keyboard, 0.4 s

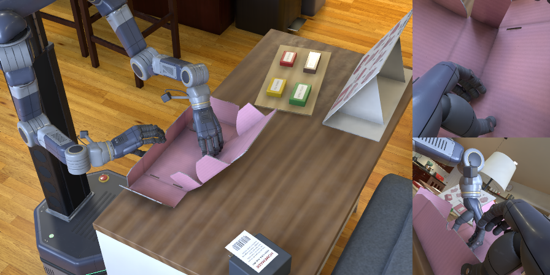R -211 1230 1315, 68 66 32, 60 -75 28, 64, tips 18 5 124, 21 84 125, 4 84 125, -12 84 122, -28 87 109. L -61 1302 1361, 0 100 0, -29 0 96, 39, tips 16 -21 125, 21 -75 125, 4 -75 125, -12 -75 122, -27 -77 110. Base. Camera 1320, -3 68 74, 100 4 0

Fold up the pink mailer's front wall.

R> d26 f22 s16 k3 q2 j7 x12 thumb -1 3 0 L> z4 thumb -1 1 0
